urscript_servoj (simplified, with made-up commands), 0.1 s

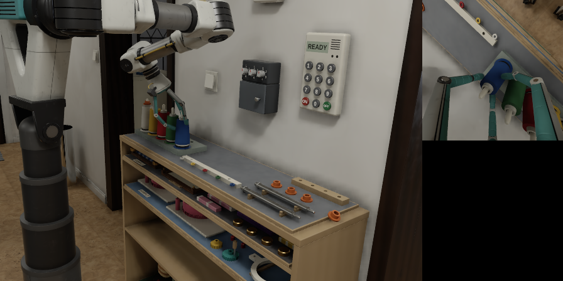R joints 90 13 -113 113 60 -91 19, 546 11 125, 41 -27 -87, 10 96 -25, 50, tips 0 -31 198, 26 15 199, -29 16 200. Torso joints 437. Base. Camera -459 -1007 477, 73 63 -28, 66 -75 3
servoj([1.5759, 0.2207, -1.9794, 1.9744, 1.0506, -1.5850, 0.3235])
rq_move(183)
set_thumb([0.000, -0.031, 0.198])
set_index([0.026, 0.015, 0.199])
set_middle([-0.029, 0.016, 0.200])
set_torso([0.437])
set_base([0.000, 0.000, 0.0000])

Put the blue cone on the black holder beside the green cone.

servoj([1.6195, 0.2460, -1.9380, 2.0161, 1.0981, -1.6167, 0.3091])
rq_move(165)
set_thumb([0.000, -0.037, 0.199])
set_index([0.032, 0.019, 0.199])
set_middle([-0.033, 0.019, 0.200])
